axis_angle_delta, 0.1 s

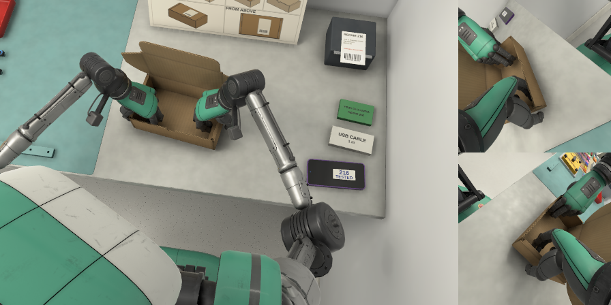R 480 -106 832, 4 -22 -97, -3 97 -23, 33, tips 15 23 125, 24 72 125, 6 71 125, -10 40 66, -21 40 59. L 471 96 824, 3 24 -97, 2 97 24, 33, tips 15 -23 124, 23 -71 125, 6 -71 125, -10 -40 66, -21 -39 59. Base. Camera 49 -169 1829, 34 2 -94, 14 -99 3

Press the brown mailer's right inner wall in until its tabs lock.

right position: 0.0 0.0 0.0; gripper: 3.3; thumb: 0.0 -0.1 0.0; index: 0.0 -0.1 0.0; middle: 0.0 0.0 0.0; ring: 0.0 0.0 0.0; little: -0.1 0.0 -0.1
left position: 0.7 0.1 1.1; rotation: -0.26 0.00 -0.96 2.9; gripper: 2.6; thumb: 0.1 -0.6 -0.1; index: 0.0 0.2 0.0; middle: 0.0 0.4 -0.1; ring: 0.0 0.0 -0.2; little: 0.0 -0.1 -0.1
base: 0.0 0.0 0.0
